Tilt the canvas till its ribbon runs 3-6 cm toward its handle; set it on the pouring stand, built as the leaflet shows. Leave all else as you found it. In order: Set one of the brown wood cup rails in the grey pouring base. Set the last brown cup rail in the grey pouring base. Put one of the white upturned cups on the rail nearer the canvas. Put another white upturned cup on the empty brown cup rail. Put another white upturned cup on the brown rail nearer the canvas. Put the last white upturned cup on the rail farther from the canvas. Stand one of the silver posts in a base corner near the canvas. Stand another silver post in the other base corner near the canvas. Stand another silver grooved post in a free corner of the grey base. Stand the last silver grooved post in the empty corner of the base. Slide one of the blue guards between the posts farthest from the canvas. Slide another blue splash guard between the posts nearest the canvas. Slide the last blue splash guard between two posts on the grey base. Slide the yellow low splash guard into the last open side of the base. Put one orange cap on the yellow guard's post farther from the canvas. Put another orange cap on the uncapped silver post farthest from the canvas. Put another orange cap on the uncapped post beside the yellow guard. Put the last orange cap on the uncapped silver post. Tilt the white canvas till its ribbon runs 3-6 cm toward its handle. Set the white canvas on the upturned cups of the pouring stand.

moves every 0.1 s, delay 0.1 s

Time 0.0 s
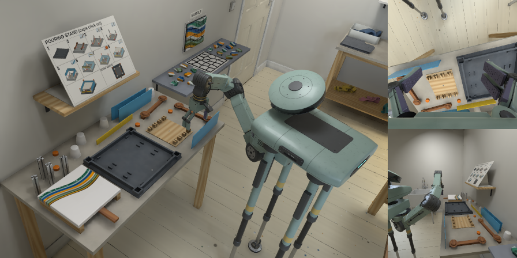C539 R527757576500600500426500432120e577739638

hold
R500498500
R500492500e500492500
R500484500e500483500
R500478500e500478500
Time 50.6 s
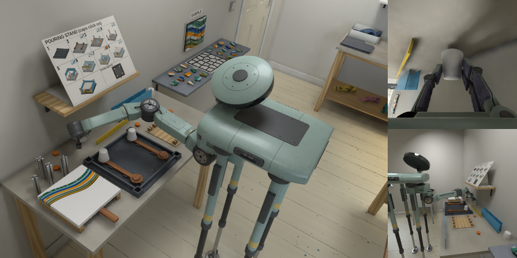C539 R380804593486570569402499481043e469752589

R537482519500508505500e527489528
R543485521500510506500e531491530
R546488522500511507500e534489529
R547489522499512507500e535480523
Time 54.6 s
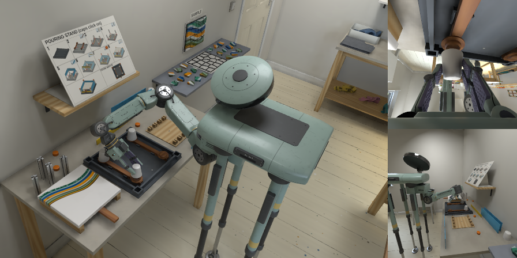C539 R459795529567571478531500595043e485738601

hold
R500504501500500501500
R500508501500500502500
R501510501500500502500
R501510501500500502500
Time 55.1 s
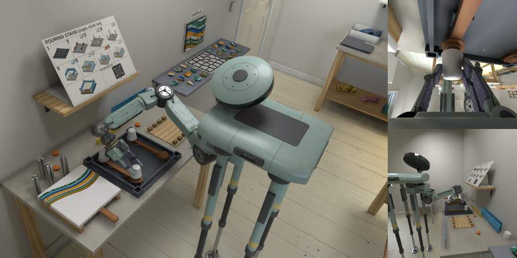C539 R459797530566572478531500595043e485738602

R500508501
R499507501
R500507500
R500506500
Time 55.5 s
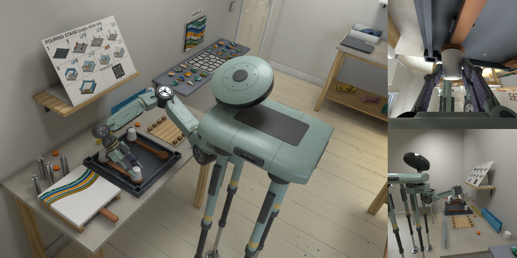C539 R459801530565573478531501595043e485739602

R500504500
R500501500
hold
hold
R500501500500500500521
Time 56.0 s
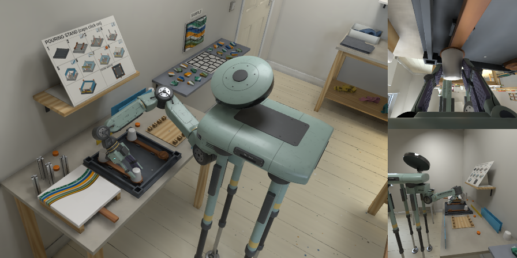C539 R459802530565573478531501595043e485740602

hold
hold
hold
hold
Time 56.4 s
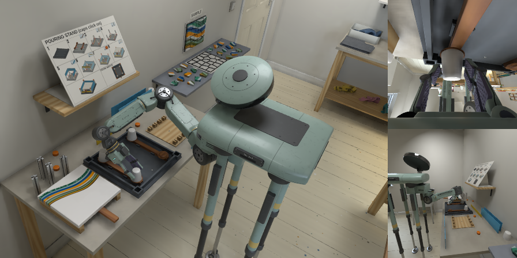C539 R459803530565573478531501595058e485740602

hold
R500496500
R500490500
R500483500
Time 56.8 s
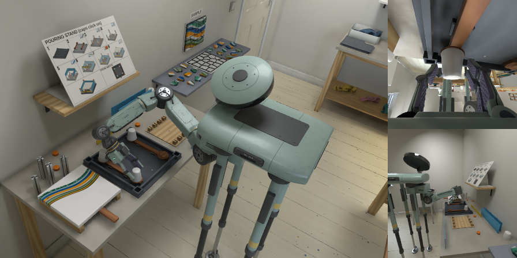C539 R459801530565573478531501595064e485740602

R500478501
R502477507499499502500
R506479517498496506500
R509482528498493509500
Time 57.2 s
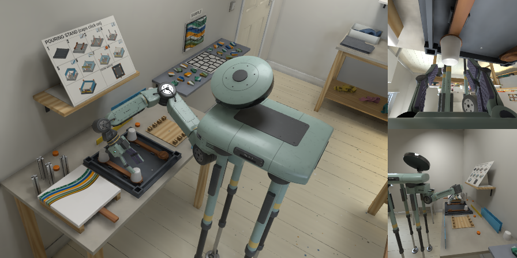C539 R459792532564574478530503596064e488736603

R511485538497490512500
R513488544497489513500
R513491546497488513500
R513492548498487513500
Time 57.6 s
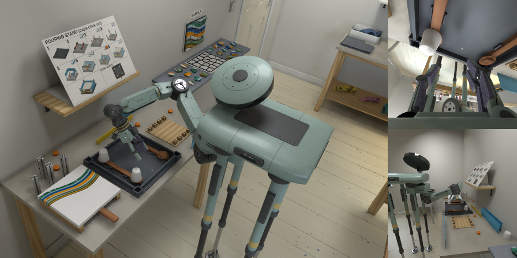C539 R464786549552584483514511598064e503732612

R513493549499487513500
R513494551500486512500
R512495552500486511500
R510497553501486511500e541509510
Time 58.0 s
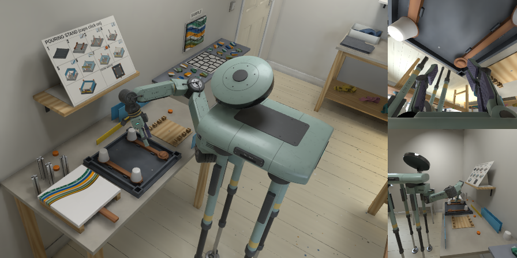C539 R469783571537592490491514599064e522734620

R509497553501486510500e542497503
R508497552502486508500e536497501
R506497552503486507500e531497499
R503498547502487506500e525495497
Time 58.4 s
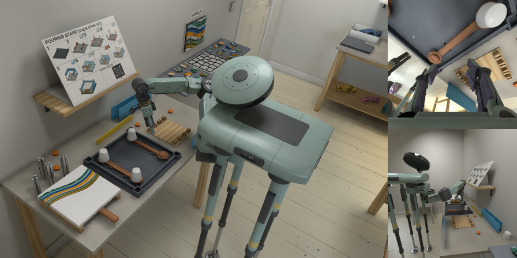C539 R472781595524597497469510595064e541736624

R502498538502489504500e517498498
R501498530502492503500e510502500
R500500521502495502500
R499500511501497501500
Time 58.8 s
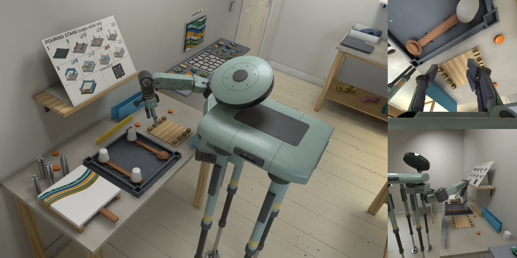C539 R473780610519598502455506589064e549736623

hold
hold
hold
B500498500
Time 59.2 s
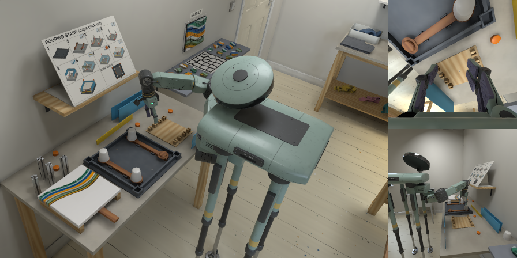C539 R473780612518598503454506588064e550736624

B502492500
B505484500
B507477500
B509470500
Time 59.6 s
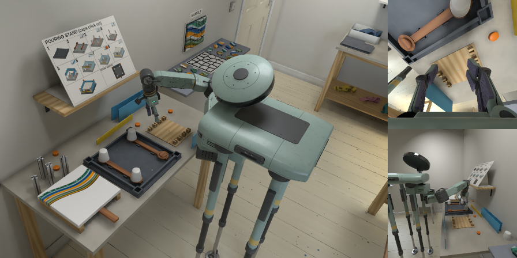C539 R474780616518598504454505588064e550736627

B511466500
B512464500
B512462500
B511464500
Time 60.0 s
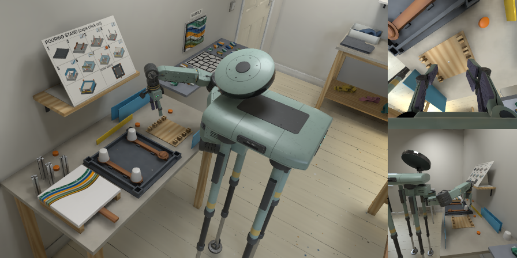C539 R478780632518598503454505588064e554736641

B509468500
B508472500
B506479500
B505486500
